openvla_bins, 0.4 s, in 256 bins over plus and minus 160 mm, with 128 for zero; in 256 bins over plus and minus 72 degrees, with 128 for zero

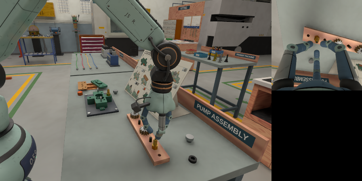R 69 135 520, -4 92 39, -9 -39 92, 24, tips 0 -20 146, 18 10 146, -17 10 146. Base. Camera 409, 2 -92 -38

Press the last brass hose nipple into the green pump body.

128 134 129 128 128 128 43 128 128 128 128 128 128 128 128 128 128 128 128
